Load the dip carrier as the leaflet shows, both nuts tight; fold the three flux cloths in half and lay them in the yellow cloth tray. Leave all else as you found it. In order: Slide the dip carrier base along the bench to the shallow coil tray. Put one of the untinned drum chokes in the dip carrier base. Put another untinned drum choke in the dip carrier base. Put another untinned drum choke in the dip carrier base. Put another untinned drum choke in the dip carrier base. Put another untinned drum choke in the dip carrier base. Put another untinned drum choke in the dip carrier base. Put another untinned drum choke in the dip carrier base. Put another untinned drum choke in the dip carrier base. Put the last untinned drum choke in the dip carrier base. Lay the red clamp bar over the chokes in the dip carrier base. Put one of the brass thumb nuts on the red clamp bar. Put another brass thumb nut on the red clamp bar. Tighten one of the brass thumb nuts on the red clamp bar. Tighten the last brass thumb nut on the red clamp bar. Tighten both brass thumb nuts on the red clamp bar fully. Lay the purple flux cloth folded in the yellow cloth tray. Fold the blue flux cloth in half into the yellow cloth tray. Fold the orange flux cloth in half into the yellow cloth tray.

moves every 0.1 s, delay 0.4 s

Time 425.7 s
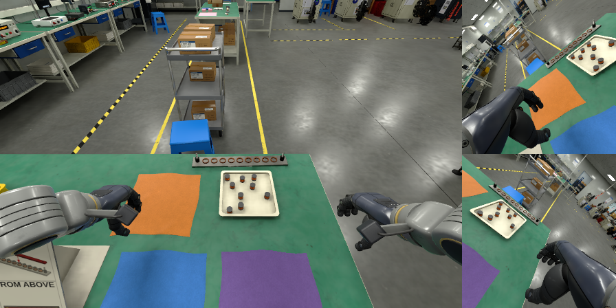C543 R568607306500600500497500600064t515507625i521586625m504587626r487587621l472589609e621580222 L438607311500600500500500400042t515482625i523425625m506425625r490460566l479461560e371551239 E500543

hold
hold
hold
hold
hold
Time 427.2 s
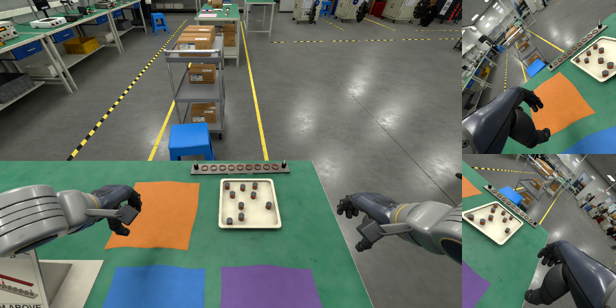C543 R568606306500600501497499600065t515503625i519593626m504572619r487577619l473583610e621580226 L438607312500600500501500400042t515482625i523425625m506425625r490460566l479461560e371551243 E500543

Rm501500496r500500496l500501494
Rr500500498l501500498
Rm500500497r500500498l500500498
Rt500504501i499499500r500501497l500501497
R497501501t500515501i499491500l500501498
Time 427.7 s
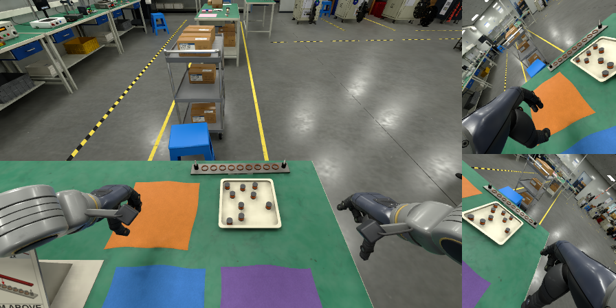C543 R568606306500600501497499600069t515488623i516602625m506543578r490539570l479538562e621580226 L438607312500600500501500400042t515482625i523425625m506425625r490460566l479461560e371551243 E500543

R494502503500499500500t500516501i500490500
R490503505500498500500t500513500
R485504508500497500500t500512500i500491499
R481506511500496500500t500514500i500489500
R477507513500495500500t500514500i500488500
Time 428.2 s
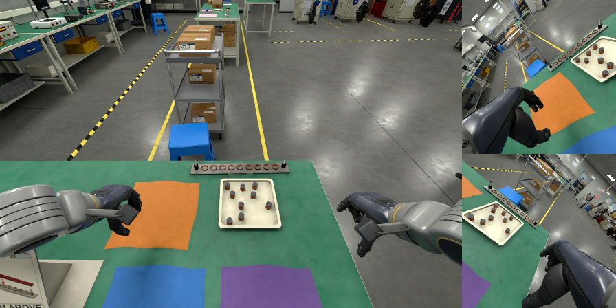C543 R567607307500600501497499600056t515497624i515594626m506543574r490540567l479539559e621580227 L438607312500600500501500400042t515482625i523425625m506425625r490460566l479461560e371551243 E500543

R475508513500495500500t500511500i500488500
R475508514500495500500t500509500i500488500
R475508514500495500500t500502499i500494499r500500499e496502537
R475508514501495500500t500498500i500499500e494501535
R475508514501495500500t501500500i500497500
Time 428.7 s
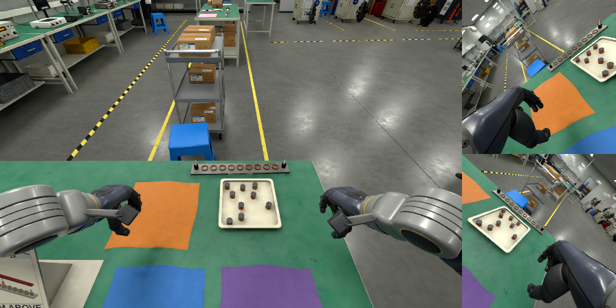C543 R557610313500600500489500599028t515518624i515578626m506543574r490540567l479539559e623581242 L438607312500600500501500400042t515482625i523425625m506425625r490460566l479461560e371551243 E500543

R475508514500495500500t502515497i502484496m500500498r500500498l500500499
R475508513500495500500t500504500i500497500m500501500r500501500l500500501
R475507514500495501500t500508499i500492499m500500499r500500499l500500499
R475507514500495501500t499495502i499507502m500500501r500500501l500500501
R476508514501495500500e486502525
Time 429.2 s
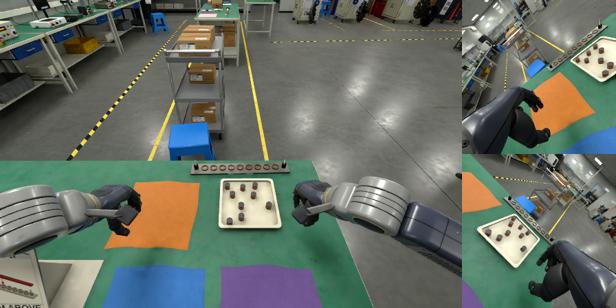C543 R543615321500600500480500598019t515522624i515569625m506543574r490540566l479539559e619582262 L438606311500600500501500400042t515482625i523425625m506425625r490460566l479461560e371551242 E500543

R478507512501495500500m500500501e487500522
R481506510500496500500t500498500e489501518
R486504508500497500500
R490503505
R495501502
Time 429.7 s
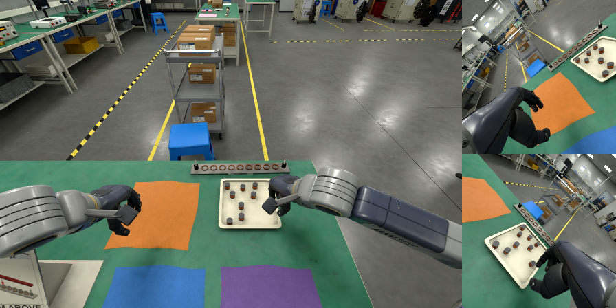C543 R530620329500600500470500595014t515526624i516567625m506543574r490540566l479539560e612584278 L438606311500600500501500400042t515482625i523425625m506425625r490460566l479461560e371551242 E500543

R498500500
hold
hold
R498502500500498500500
R495505500500496500500
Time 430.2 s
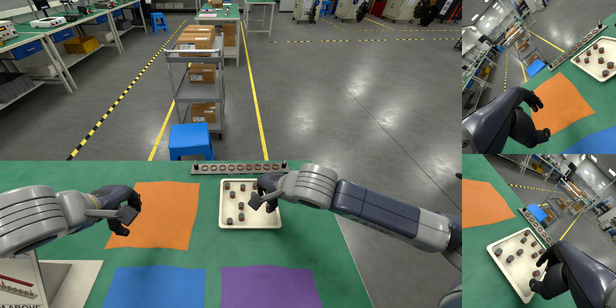C543 R524622333500600500467500594015t515525624i516568625m506544574r490540566l479539560e607584285 L438607311500600500501500400042t515482625i523425625m506425625r490460566l479461560e371551242 E500543

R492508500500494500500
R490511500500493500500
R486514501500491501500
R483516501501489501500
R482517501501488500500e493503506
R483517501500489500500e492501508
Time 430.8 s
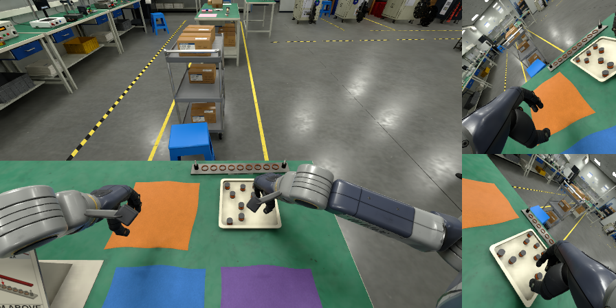C543 R521624333500600500462500592015t515525624i516568625m506544574r490540566l479539560e606585286 L438607311500600500501500400042t515482625i523425625m506425625r490460566l479461560e371551242 E500543

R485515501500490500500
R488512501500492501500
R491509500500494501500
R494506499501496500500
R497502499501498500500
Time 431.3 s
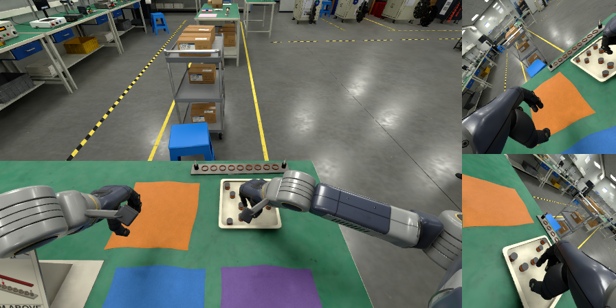C543 R512633335500600500444500583015t515525624i516568625m506544574r490540566l479539560e602588289 L438607311500600500501500400042t515482625i523425625m506425625r490460566l479461560e371551242 E500543

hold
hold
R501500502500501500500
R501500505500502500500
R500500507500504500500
